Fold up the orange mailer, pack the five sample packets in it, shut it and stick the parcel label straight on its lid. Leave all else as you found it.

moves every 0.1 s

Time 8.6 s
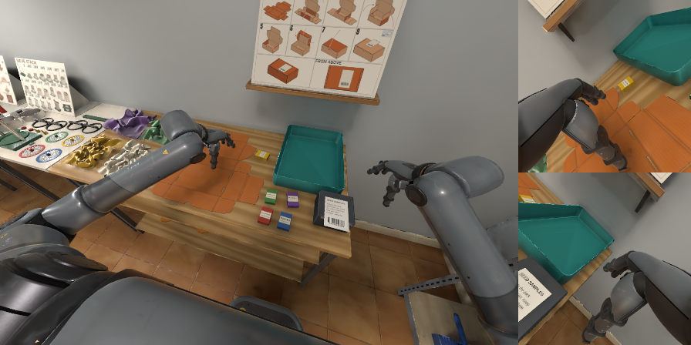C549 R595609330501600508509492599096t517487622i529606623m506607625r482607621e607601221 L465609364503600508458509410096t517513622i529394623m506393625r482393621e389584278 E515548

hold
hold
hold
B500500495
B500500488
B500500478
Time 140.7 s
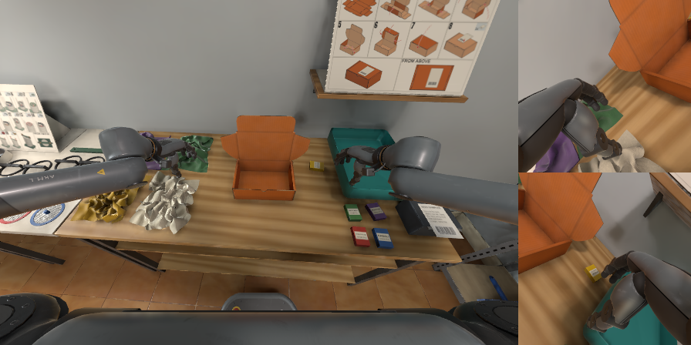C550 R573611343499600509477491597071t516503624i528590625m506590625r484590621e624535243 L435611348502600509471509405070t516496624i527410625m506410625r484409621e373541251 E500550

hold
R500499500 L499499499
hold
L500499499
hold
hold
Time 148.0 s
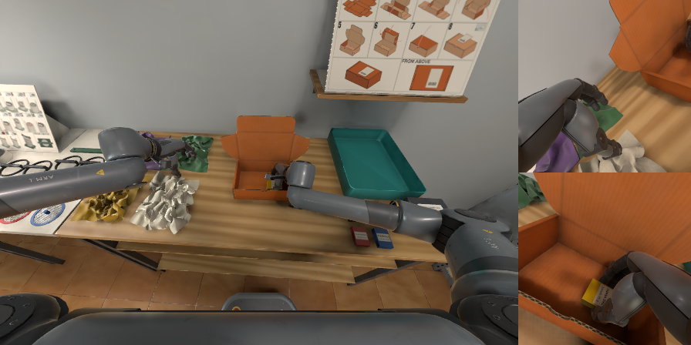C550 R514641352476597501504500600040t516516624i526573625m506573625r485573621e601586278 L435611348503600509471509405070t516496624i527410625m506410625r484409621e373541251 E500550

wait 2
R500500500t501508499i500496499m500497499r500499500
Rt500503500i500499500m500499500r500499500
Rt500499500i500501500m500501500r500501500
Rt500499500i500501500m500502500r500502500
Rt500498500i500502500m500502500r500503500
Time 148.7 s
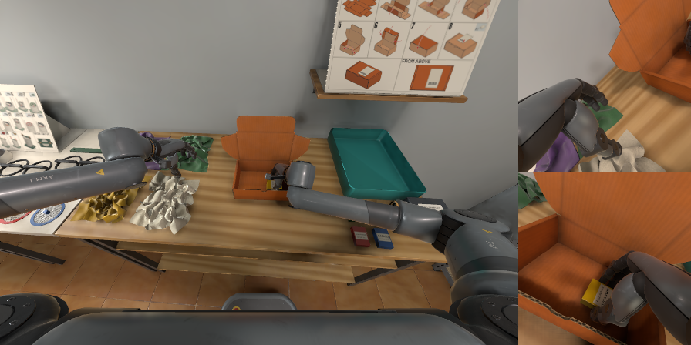C550 R514641352475597501504500600043t516515624i526574625m506574625r485574621e601586278 L435611348503600509471509405070t516496624i527410625m506410625r484409621e373541251 E500550

Rt500498500i500503500m500503500r500503500
Rt500495500i501507500m500507500r499507500
Rt500497500
Rt500499500
hold
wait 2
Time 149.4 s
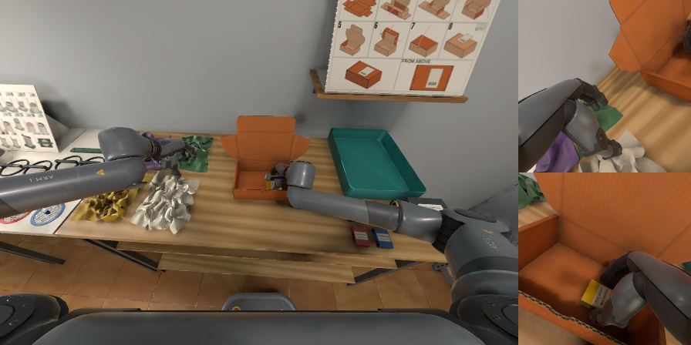C550 R514641352475597501504500600053t516512624i527581625m506582625r484581621e601586278 L435611348503600509471509405070t516496624i527410625m506410625r484409621e373541251 E500550

R500481500t500495500i500505500m500505500r500505500
R500463501t500492500i501509500m500509500r499509500
R500456500
R503458499500498499500e508478506
R514465494501491499500i500501500e519472495
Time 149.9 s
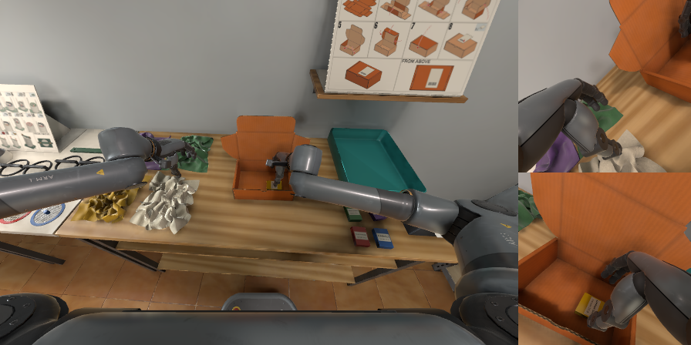C550 R514624352476597501503500600069t516504624i527590625m506590625r484590621e604578280 L435611348503600509471509405070t516496624i527410625m506410625r484409621e373541251 E500550

R527475488502483498500
R543486481502473497500
R553493476503466497500
R551496477503467497500e528440458
R545497480503471497500e515445468 Le500501500
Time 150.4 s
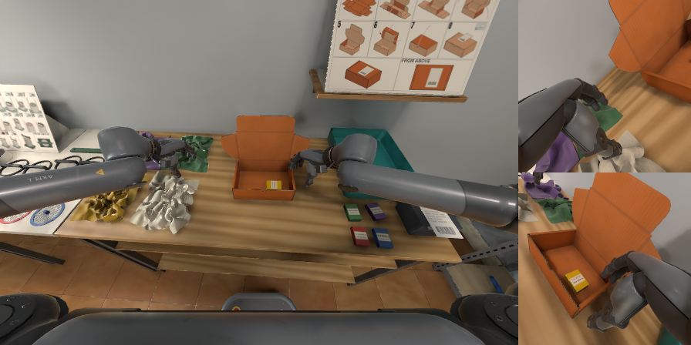C550 R536616342483598496454496589070t516504624i528590625m506590625r484590621e621553262 L435610348502600509471509405070t516496624i527410625m506410625r484409621e372541251 E500550

R541497483503473498500
R540497483502474498500
R540498483502475497500
R539497483502475497500
R544497480503472497500
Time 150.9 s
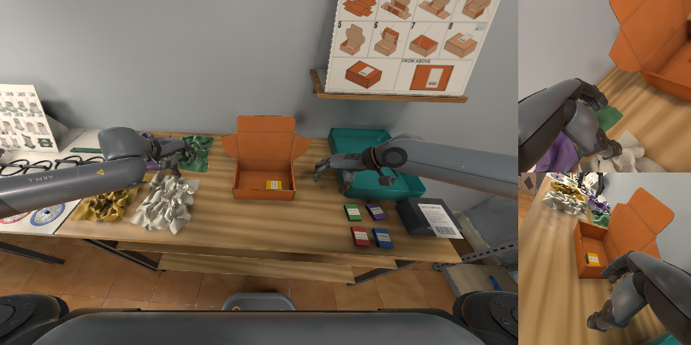C550 R559615332492600496418496556070t516504624i528590625m506590625r484590621e624536250 L435611348503600509471509405070t516496624i527410625m506410625r484409621e372541251 E500550

R548496478503468497500
R552496476503465497500
R554498475503464497500
R540512482502474497500
R517531493
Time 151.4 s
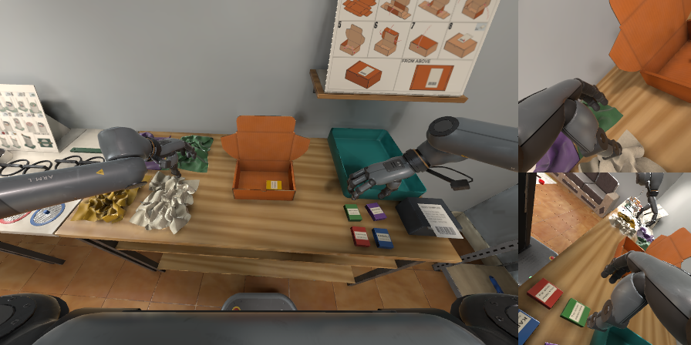C550 R585615321499600501400499501070t516504624i528590625m506590625r484590621e624532245 L435611348503600509471509405070t516496624i527410625m506410625r484409621e372541251 E500550

R504530498
R500513500499499500500
hold
hold
hold
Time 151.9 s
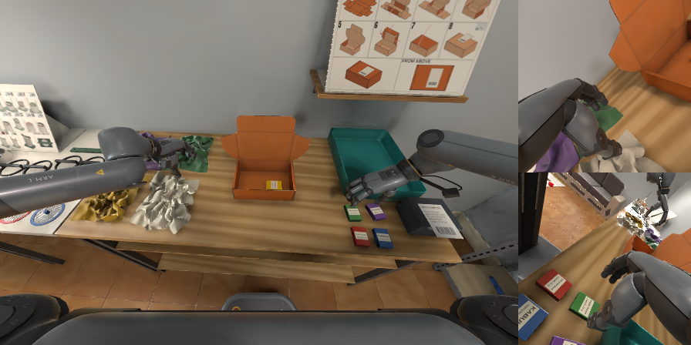C550 R586623320500600500400500499070t516504624i528590625m506590625r484590621e624536247 L435611348503600509471509405070t516496624i527410625m506410625r484409621e373541251 E500550

hold
R501519503500502500500
R501536505500503500500
R500540503500502500500
R500536501
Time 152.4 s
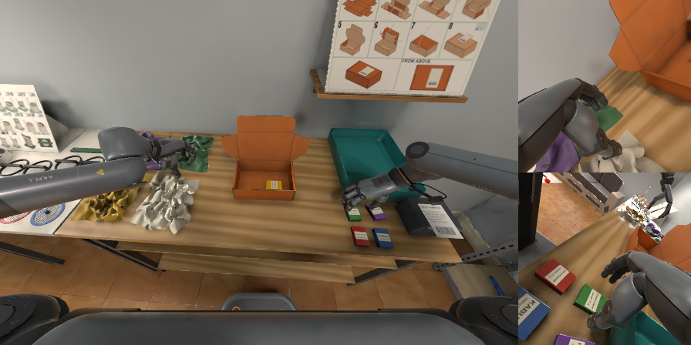C550 R586635322499600499400499502070t516504624i528590625m506590625r484590621e625543250 L435611348502600509471509405070t516496624i527410625m506410625r484409621e372541251 E500550

R500528500e499512508
R500519500
R499509500
R500503499
hold
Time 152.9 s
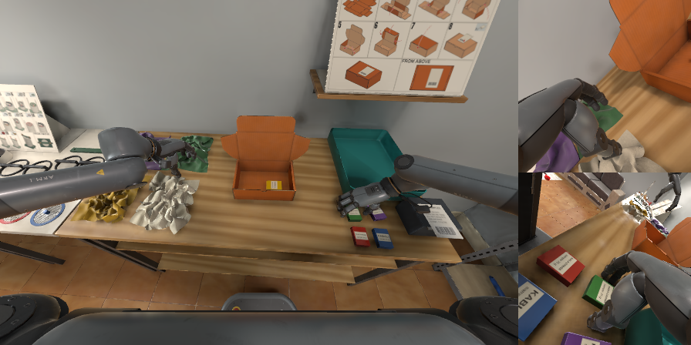C550 R586644322500600499400500502070t516504624i528590625m506590625r484590621e624547253 L435611348503600509471509405070t516496624i527410625m506410625r484409621e373541251 E500550

hold
Rt500501500i500499500m500497500r500498500
Rt500507500i499493500m500492500r501492500
Rt500511500i499489500m500488500r501489500
Rt500510500i499489500m500488500r501489500
Rt500510500i499489500m500487500r501488500
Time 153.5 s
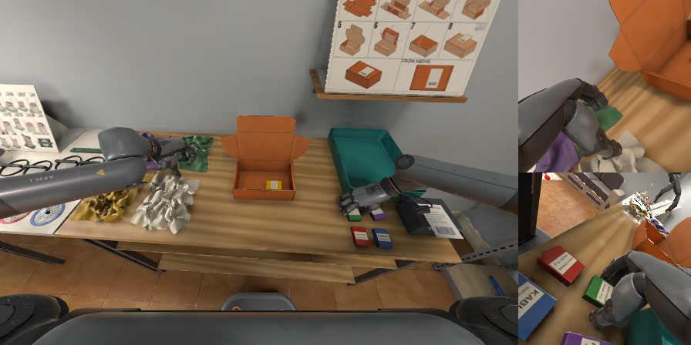C550 R586644322500600499400500502054t516511624i527582625m506581625r484581621e624547253 L435611348503600509471509405070t516496624i527410625m506410625r484409621e373541251 E500550

Rt500509500i499488500m500487500r501488500
Rt500509500i499488500m500494500r501492499
Rt501502499i500500499m500499498r500498499
Rt501508498i500499498m500500498r500498499
Rt501514497i500497498m500498498r500499500
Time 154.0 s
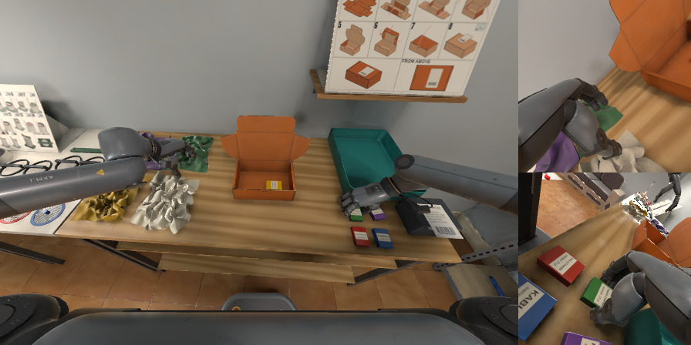C550 R586644322500600499400500502041t517515624i526573625m506572625r485571621e624547253 L435611348503600509471509405070t516496624i527410625m506410625r484409621e373541251 E500550

Ri500495499
Rt500514498i499492499m500495499
Rt500513498m500494499
hold
hold
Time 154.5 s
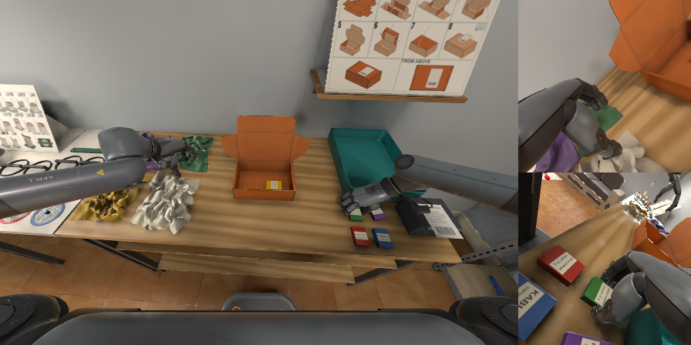C550 R586644322500600499400500502039t517517623i526573624m506572625r485572621e624547253 L435611348503600509471509405070t516496624i527410625m506410625r484409621e373541251 E500550

R500487500
R500471500
R500457500
R499449500
R495446502500503500500
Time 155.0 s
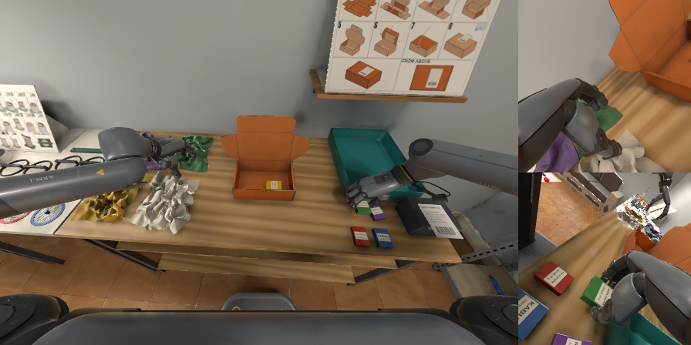C550 R586627322500600500400500502039t517517623i526573624m506572625r485572621e624538248 L435611348503600509471509405070t516496624i527410625m506410625r484409621e373541251 E500550

R487450505500507500500
R467472511499516500500
R448495518499525499500
R443504520499528499500
R446504519500527500500
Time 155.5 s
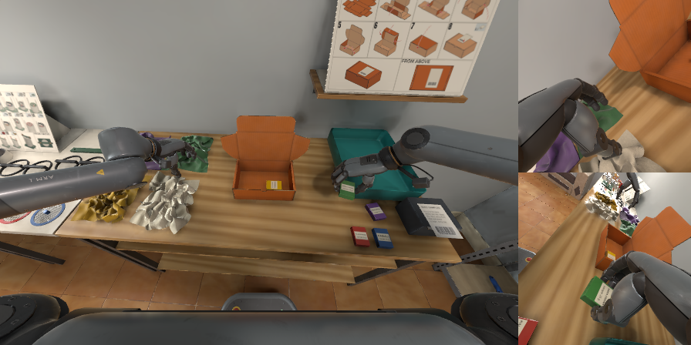C550 R566614329501600499406502535039t517517623i526573624m506572625r485572621e624535248 L435611348502600509471509405070t516496624i527410625m506410625r484409621e373541251 E500550

R448504517501525500500
R449503516502524500500
R448503516502524500500
R443504518501526500500
R438505521501529500500
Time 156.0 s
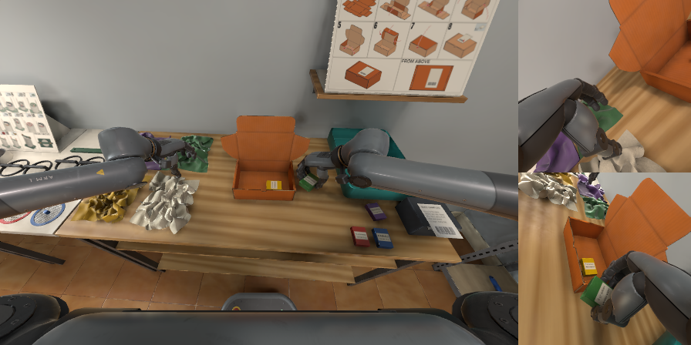C550 R541615337501600498429502571039t517517623i526573624m506572625r485572621e621551263 L435611348502600509471509405070t516496624i527410625m506410625r484409621e372541251 E500550

R435504523502531500500
R434503522503532500500
R434504522502532499500
R436505521502530499500
R447511516502524499500
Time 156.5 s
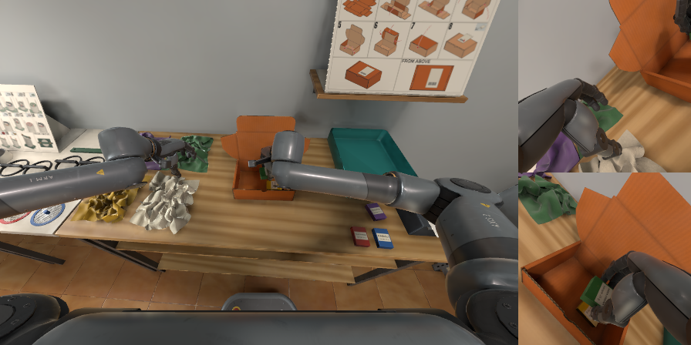C550 R503618350500600499486501599039t517517623i526573624m506572625r485572621e592577292 L435611348502600509471509405070t516496624i527410625m506410625r484409621e373541251 E500550

R461520511501518499500
R479530506501510500500e471514507
R493537501e489512498
R500538499e497513494
R501535499e497512494
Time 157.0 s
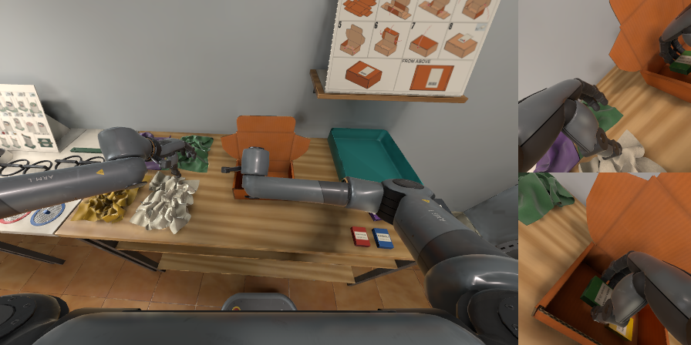C550 R492633353500600500503500600039t517517623i526573624m506572625r485572621e577585295 L435611348502600509471509405070t516496624i527410625m506410625r484409621e372541251 E500550

R500527499500500500500
R499517500
R500509499
Rt500513498i500493499m500495499r500497499
R500500500
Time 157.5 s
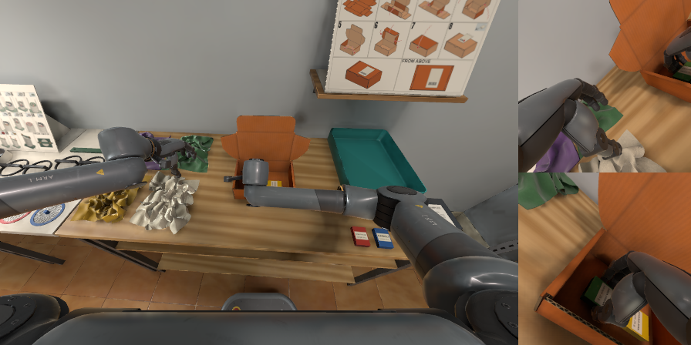C550 R493642353500600500503500600039t517517623i526573624m506572625r485572621e577588294 L435611348503600509471509405070t516496624i527410625m506410625r484409621e373541251 E500550

hold
Rt500510499i500495499m500496499r500498499
Rt500504500i500498500m500499500r500499500
Rt500499500i500501500m500501500r500501500
Rr500502500
